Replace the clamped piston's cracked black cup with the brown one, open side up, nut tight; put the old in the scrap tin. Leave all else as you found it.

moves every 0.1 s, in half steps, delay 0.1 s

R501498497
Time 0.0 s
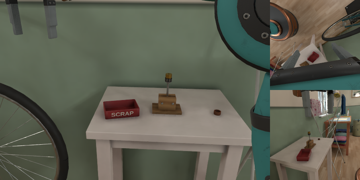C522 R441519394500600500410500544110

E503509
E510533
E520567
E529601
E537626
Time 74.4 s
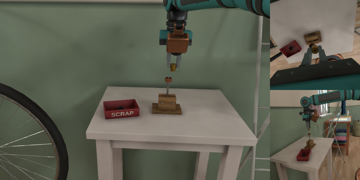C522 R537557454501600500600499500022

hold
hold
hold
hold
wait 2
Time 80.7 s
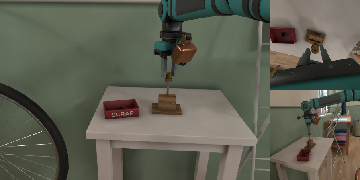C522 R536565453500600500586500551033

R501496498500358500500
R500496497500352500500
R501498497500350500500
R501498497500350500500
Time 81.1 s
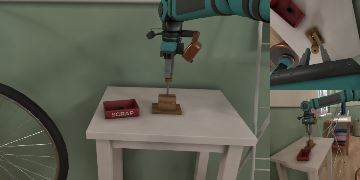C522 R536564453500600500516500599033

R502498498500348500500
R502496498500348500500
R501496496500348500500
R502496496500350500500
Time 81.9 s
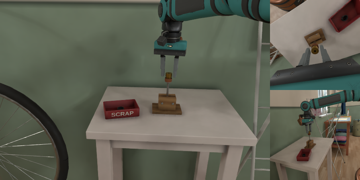C522 R536565453501600500401501517033

R502496498500350500500
R500496498500350500500
R501496498500350500500
R501496498500348500500
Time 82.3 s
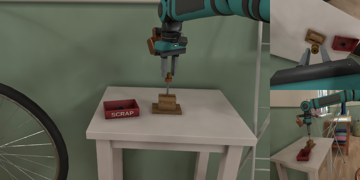C522 R536565453501600500428501430033

R500496497499348501500
R501498497498350501500
R501498497498350501500
R502498498500350500500
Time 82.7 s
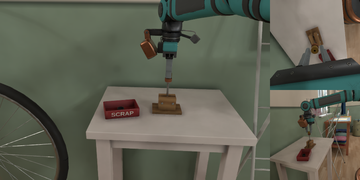C522 R536565453500600500503500400033

R502496498500348500500
R501496496500348500500
R499496497500348500500
R500498497500352500500
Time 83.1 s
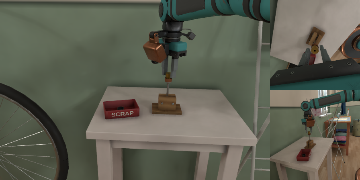C522 R536564453500600500576500436033

R500498497500366500500
R501498497499386498500
R501496497499424498500
R500496498500458500500
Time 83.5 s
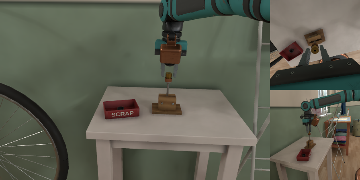C522 R536565453500600500600500496033

hold
hold
hold
R502498496500500500467
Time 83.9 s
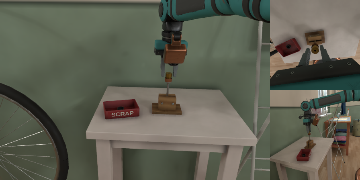C522 R536564453500600500600500504033

hold
hold
hold
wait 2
R500498498500530500500
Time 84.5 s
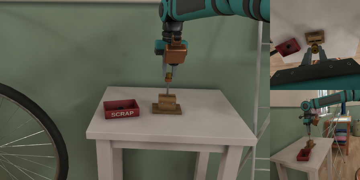C522 R536564453500600500600500504023

R500498498500564500500
R500498498500604500500
R500498498500628500500
R501498498500642500500
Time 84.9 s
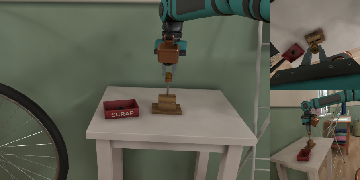C522 R536565453500600500595500468023

R501498497500648500500
R500498497500650500500
R500498497500650500500
R502498497500650500500
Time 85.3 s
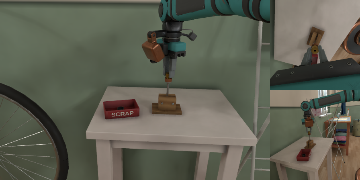C522 R536565453500600500542500409023

R501498496500650500500
R501498496500650500500
R502498496502652500500
R501498496502652499500
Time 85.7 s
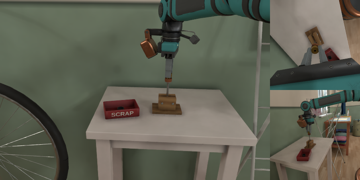C522 R536565453500600500462500408023

R501498497500652500500
R502498496500650500500
R501498496500650500500
R502498496501650498500
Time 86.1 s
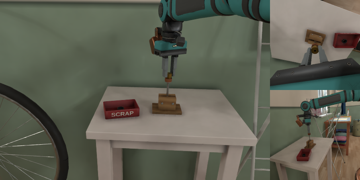C522 R536565453500600500406500466023

R501498496500652500500
R500498496500652500500
R501498496500652500500
R500498496500650500500
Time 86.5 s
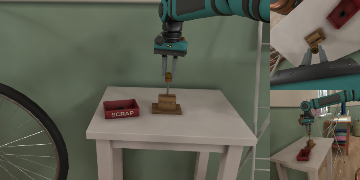C522 R536565453500600500412500547023

R499498496500650500500
R500498497500650500500
R500498496500650500500
R500498496500652500500
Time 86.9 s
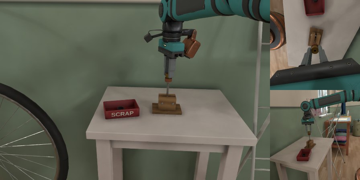C522 R536565453500600500475500597023

R501498496500652500500
R500498496500652500500
R499498496500648500500
R500498496500634500500
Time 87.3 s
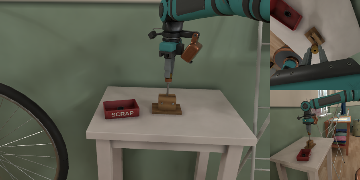C522 R536565453500600500556500583023

R500498497500614500500
R500498497500578500500
R499498497500542500511
hold
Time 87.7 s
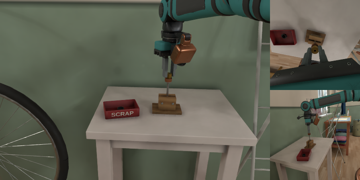C522 R536565453500600500593500538023

hold
hold
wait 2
R501496496500470500500
R501496496500436500500
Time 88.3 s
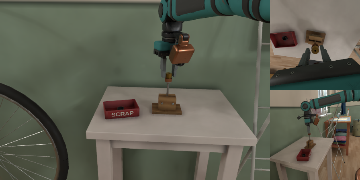C522 R536565453500600500594500535034

R501496496500398500500
R501498498500374500500
R501498498500358500500
R501498499500352500500
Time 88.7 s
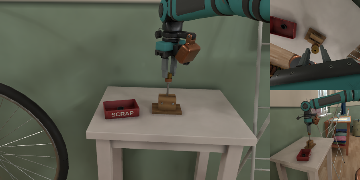C522 R536565453500600500563500578034

R501496497500350500500
R501496497502350499500
R500496498502348500500
R500496498502348500500
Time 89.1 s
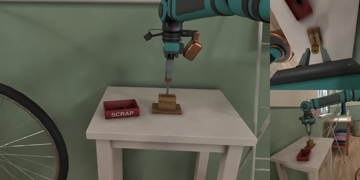C522 R536565453500600500485500599034

R501496496500348500500
R502496496500350500500
R503496497500350500500
R500498497500350500500
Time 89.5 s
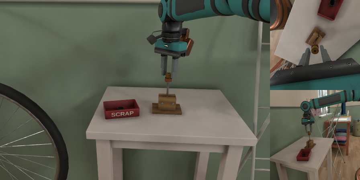C522 R536565453501600500417501555034

R501498497500348500500
R501498498501348502500
R502496498500350502500
R500496498500350502500
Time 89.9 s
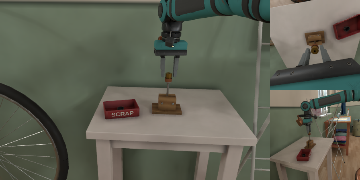C522 R536565453501600500401501485034

R501496498500350500500
R499496497500348500500
R500496497500348500500
R501496497500350500500
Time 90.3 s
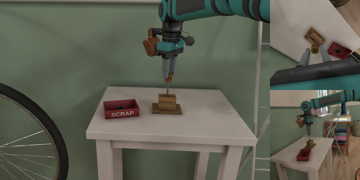C522 R536565453500600500453500412034

R501496497500350500500
R502498498500350500500
R502498498500348500500
R500498498500348500500
